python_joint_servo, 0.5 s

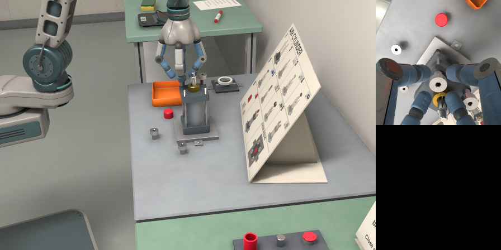R joints 32 -4 13 89 0 78 -4, 536 -268 178, 0 0 -100, 91 -41 0, 34, tips 0 -27 158, 27 0 158, 0 27 157, -27 0 157. Torso joints 524. Base. Camera 98 -1490 767, 30 81 -51, 93 -37 -4
arm.servo_j([0.559, -0.067, 0.222, 1.559, 0.003, 1.360, -0.069])
arm.gripper.move(0.034)
arm.move_thumb(0.000, -0.027, 0.158)
arm.move_index(0.027, 0.000, 0.158)
arm.move_middle(0.000, 0.027, 0.157)
arm.move_ring(-0.027, 0.000, 0.157)
torso.move(0.524)
base.move(0.000, 0.000, 0.000)

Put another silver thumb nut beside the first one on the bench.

arm.servo_j([0.559, -0.066, 0.222, 1.602, -0.003, 1.314, -0.062])
arm.gripper.move(0.020)
arm.move_thumb(0.000, -0.018, 0.157)
arm.move_index(0.018, 0.000, 0.157)
arm.move_middle(0.000, 0.019, 0.157)
arm.move_ring(-0.018, 0.000, 0.157)
